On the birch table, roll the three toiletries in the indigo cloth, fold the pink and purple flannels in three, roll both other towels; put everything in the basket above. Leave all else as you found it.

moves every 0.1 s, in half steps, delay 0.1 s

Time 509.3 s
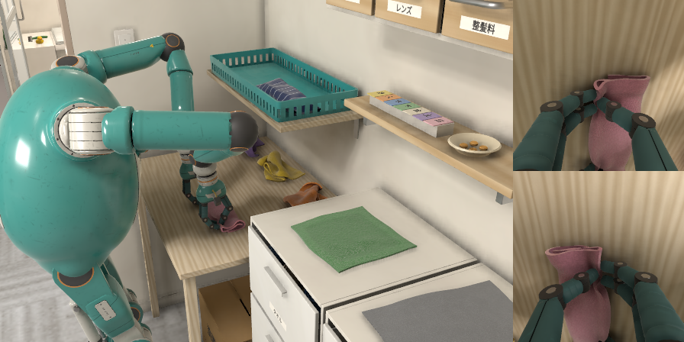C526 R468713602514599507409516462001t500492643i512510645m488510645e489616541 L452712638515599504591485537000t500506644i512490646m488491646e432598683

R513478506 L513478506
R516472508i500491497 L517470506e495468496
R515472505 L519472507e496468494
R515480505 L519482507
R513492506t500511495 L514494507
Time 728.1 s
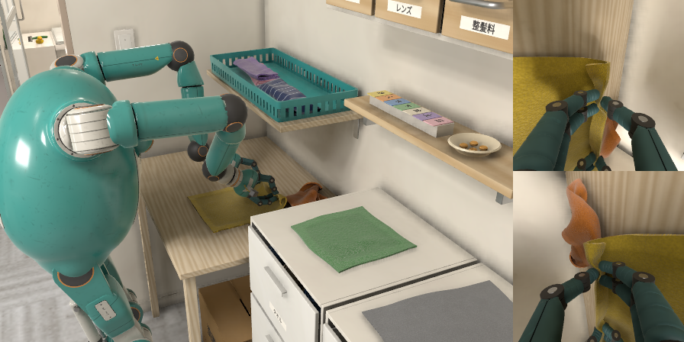C526 R510705629574558535447582478000t500492644i512508646m488508645e483613565 L498705659576558528554419522000t500511647i512494647m488494647e441601664

R499512497495500515500 L496510498496500514500e490500531
R501506498493500519500 L499508497491500518500e486494533
R498508499491500520500 L497510501491500520500e487494532
R499504502493500514500 L499504502493500514500e490494522
hold
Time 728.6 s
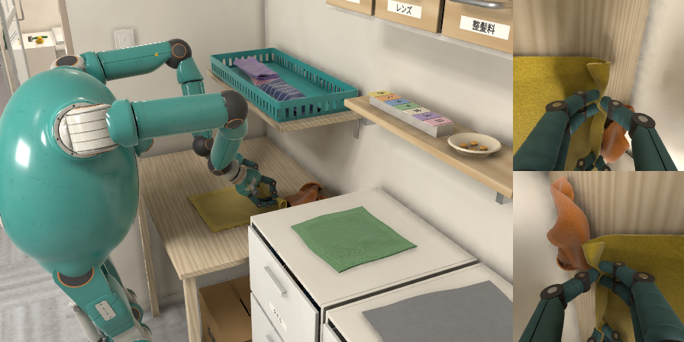C526 R509708629564570531435571473000t500492644i512509646m488508645e483610564 L497708659567570524565429527000t500511647i512494647m488494648e438600672

hold
hold
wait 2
R501500498496500509500 L500502500498500510500e496496509
R503502499492500521500 L502504501492500521500e492490516
R504504502492500523500 L503504504492500523500e493488514
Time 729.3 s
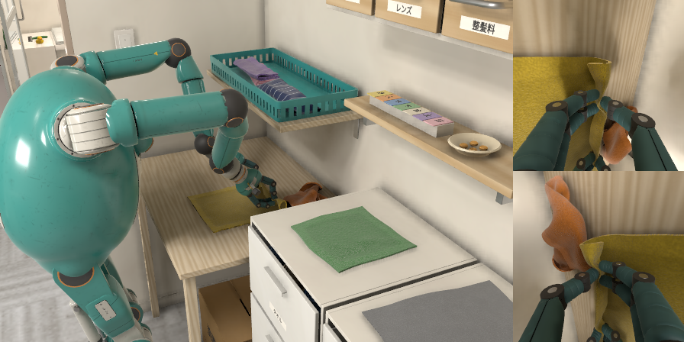C526 R509708629561574529431567472000t500492644i512509646m488508645e483607564 L497708659563575523569433528000t500511647i512493647m488494648e437599674

R500506500492500523500 L502504501492500523500e496490509
R500506500490500522500m500490496 L500506500490500522500e496490503
R502502501490500522500 L502502501490500522500e499488497
R500502500494500517500t500509496i500492497m500493498 L500500500492500516500t500484492i500510495m500511494
R498500499497500512500t500501499i500499499m500500499 L498500499495500511500t500493496i500503498m500503497e500496500
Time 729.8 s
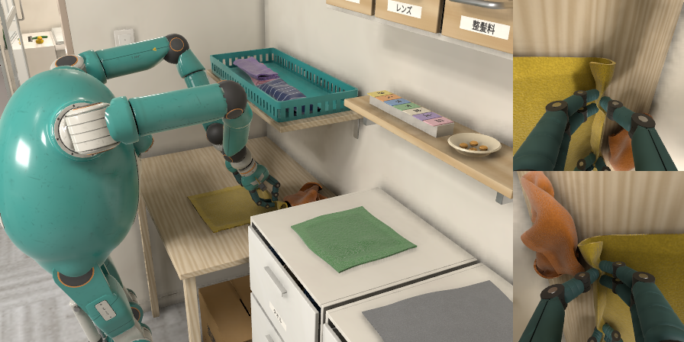C526 R509710629544587522419549467000t500492644i512509646m488508646e482604565 L497709659546587515581451533000t500510647i512493647m488494648e436596674

R496496498496500509500t500495501i500503500m500504501 L496498498498500508500t500503498i500495499m500495498
R493496497497500507500t500493501i500505501m500506501 L494498499498500508500t500501499i500497499m500497499e497498505
R493498497497500507500t500491501i500507501m500507501 L493498497496500509500t500506499i500492500m500492500e496500509
R493498497496500509500t500494501 L493498497496500509500i500495500m500494500e496500509
R492498498t500496500i500504500m500504500 L493498497497500505500t500506500i500494500m500493500e496500509
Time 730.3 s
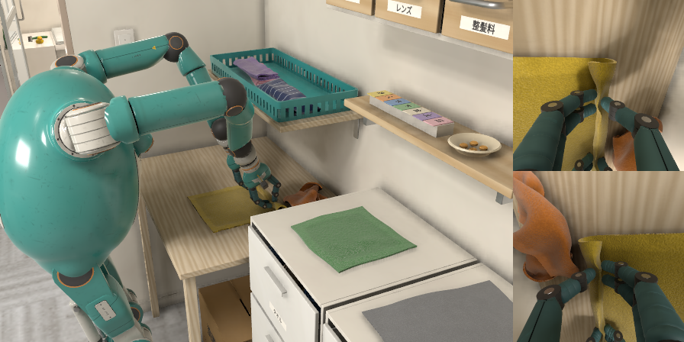C526 R508709628536591519416541465012t500484645i512514647m488514647e482602565 L496709658539591512585460535009t500514645i512488646m488488646e435596676

R493502497498500504500t500497500i500504500m500504500 L490502498498500504500m500496500e495506511
R493500497498500504500 L491500496498500504500t500504500i500496500m500496500e494506513
R491498496t500496500i500504500m500504500 L493498497t500504500i500495500m500496500e494504513
R488502497498500504500 L489502495498500504500e494508513
R490500498498500504500 L490498498498500504500e493506514
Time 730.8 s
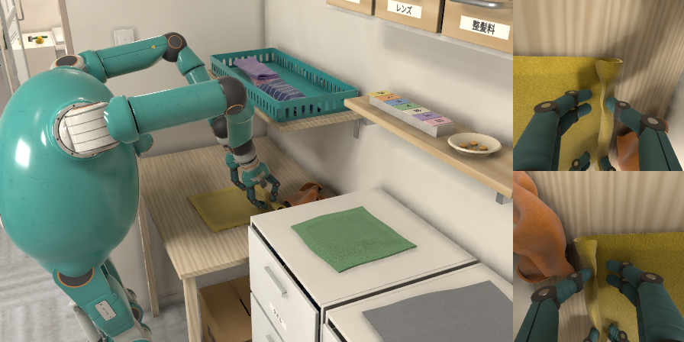C526 R505709627533593517414537464022t500480645i512519647m488519647e483601564 L493709657535593511586463535022t500520645i512481646m488481646e434597679

R488498497500500504500 L490498498498500504500e494504513
R486502493499500506500 L487502494497500505500e495508511
R489500495497500507500 L487500494497500505500
R489500495497500507500 L486500496497500507500
R486504493497500507500 L485504495498500508500
